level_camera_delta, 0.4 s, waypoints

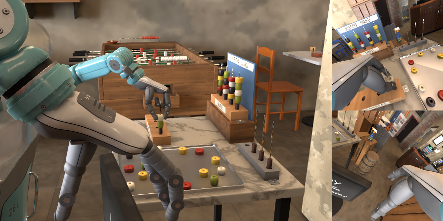R -56 216 319, 0 100 0, 100 0 9, 96, tips 15 -12 123, 21 106 124, 4 106 125. L -22 352 1029, 13 93 -35, -94 0 -33, 8, tips 16 -30 124, 16 -61 125, 7 -45 63. Base. Camera 447, 0 31 95, 100 1 0

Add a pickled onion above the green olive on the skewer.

R500500500 L501492500500500500506t500505500i500495500m500500501 B500500500
